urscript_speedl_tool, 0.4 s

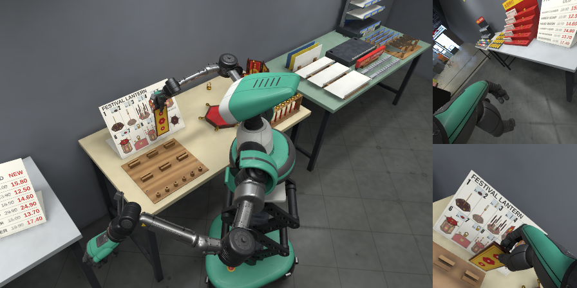R -260 1080 1367, -2 100 2, -67 -3 74, 2, tips 15 39 124, 24 55 125, 7 55 126, -10 43 56, -22 42 51. L -321 995 511, 0 100 0, 93 0 36, 42, tips 15 -19 125, 24 -75 126, 7 -75 125, -10 -40 66, -21 -39 59. Base. Camera 1323, 2 69 72, 100 -3 0

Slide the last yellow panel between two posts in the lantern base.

speedl(in_tool([-0.222, 0.031, -0.026, 0.01, 0.02, -0.02]), a=5) # right
rq_move(255) # right
set_thumb([0.000, 0.000, 0.000]) # right
set_index([0.000, 0.000, 0.000]) # right
set_middle([0.000, 0.000, 0.000]) # right
set_ring([0.000, 0.000, 0.000]) # right
set_little([0.000, 0.000, 0.000]) # right
speedl(in_tool([0.000, 0.000, 0.000, 0.00, 0.00, 0.00]), a=5) # left
rq_move(144) # left
set_thumb([0.000, 0.000, 0.000]) # left
set_index([0.000, 0.000, 0.000]) # left
set_middle([0.000, 0.000, 0.000]) # left
set_ring([0.000, 0.000, 0.000]) # left
set_little([0.000, 0.000, 0.000]) # left
set_base([0.000, 0.000, 0.000])
